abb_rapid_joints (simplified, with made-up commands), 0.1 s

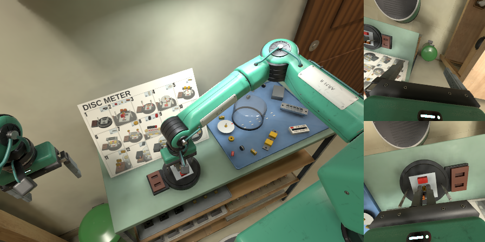R joints 97 3 -106 98 -86 73 -83, 473 104 47, 0 0 -100, 7 100 0, 11. L joints 117 75 -96 110 -76 107 -144, 479 442 271, -1 -1 -100, 0 100 -1, 110. Torso joints 599. Base. Camera 109 242 763, 59 -26 -76, -48 -87 -7
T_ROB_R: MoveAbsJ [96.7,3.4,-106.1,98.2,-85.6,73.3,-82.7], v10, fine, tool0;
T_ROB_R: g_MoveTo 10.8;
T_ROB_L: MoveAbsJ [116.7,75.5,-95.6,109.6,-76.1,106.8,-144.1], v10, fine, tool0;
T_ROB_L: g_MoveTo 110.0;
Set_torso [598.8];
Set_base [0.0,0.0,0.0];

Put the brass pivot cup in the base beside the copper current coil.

T_ROB_R: MoveAbsJ [96.6,3.4,-106.2,98.0,-85.6,73.3,-82.8], v10, fine, tool0;
T_ROB_R: g_MoveTo 25.8;
